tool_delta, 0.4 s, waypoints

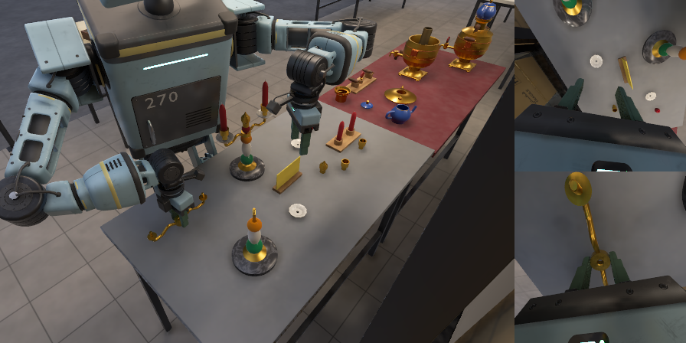R -231 746 600, 0 100 -1, 76 -1 -64, 33. L 111 524 681, 0 100 0, -24 0 97, 59. Base. Camera 1565, 0 68 73, 100 0 0

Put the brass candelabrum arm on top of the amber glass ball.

R533607407500501512491 L500500500 B500500500
